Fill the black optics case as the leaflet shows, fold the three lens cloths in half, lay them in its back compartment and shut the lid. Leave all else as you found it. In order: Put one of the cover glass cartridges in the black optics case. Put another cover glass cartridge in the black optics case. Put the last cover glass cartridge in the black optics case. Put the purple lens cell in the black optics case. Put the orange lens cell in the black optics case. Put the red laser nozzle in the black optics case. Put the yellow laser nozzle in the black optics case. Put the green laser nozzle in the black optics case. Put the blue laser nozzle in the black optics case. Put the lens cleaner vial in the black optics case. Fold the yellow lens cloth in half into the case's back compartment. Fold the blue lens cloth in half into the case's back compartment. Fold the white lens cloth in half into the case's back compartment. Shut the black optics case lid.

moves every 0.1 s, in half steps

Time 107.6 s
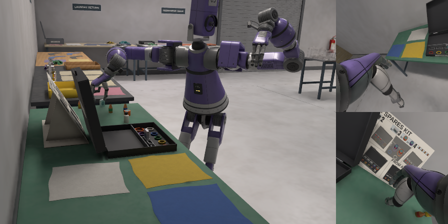C516 R407608683500600500407500464040t515520624i524574625m506574625r490541566e425554767 L596545616500600500540500591096t515512623i521394624m504394625r487393622e655547664

R442504552500506500500
R440504554500508500500
R440504554500508500500e519506539
R440504554500506502500e519508537
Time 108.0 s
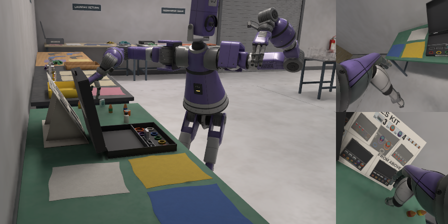C516 R394609695500600500405500469040t515520624i524574625m506574625r490541566e429555777 L596545616500600500540500591096t515512623i521394624m504394625r487393622e655547664

R442504552500506502500e519508531
R442504554500506500500e517504527
R440506554500506500500e515506521
R440504546500506500500
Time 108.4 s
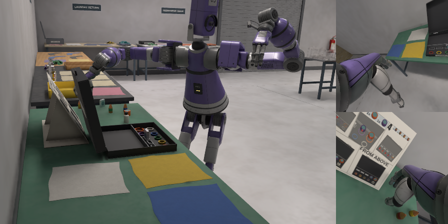C516 R381610706500600500404500473040t515520624i524574625m506574625r490541566e433556783 L596545616500600500540500591096t515512623i521394624m504394625r487393622e655547664

R439508540500506500500
R437512530500504502500
R435516518500504502500
R432522502
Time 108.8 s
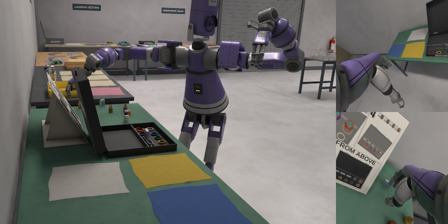C516 R367613711500600500403500476040t515519624i524574625m506574625r490541566e433556782 L596545616500600500540500591096t515512623i521394624m504394625r487393622e655547664

R432524490
R437524484
R449520484
R462516489
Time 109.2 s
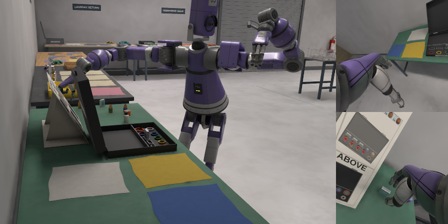C516 R355618708501600500403500476040t515519624i524574625m506574625r490541566e427555772 L596545616500600500540500591096t515512623i521394624m504394625r487393622e655547664

R474512493
R486506497
hold
hold
hold
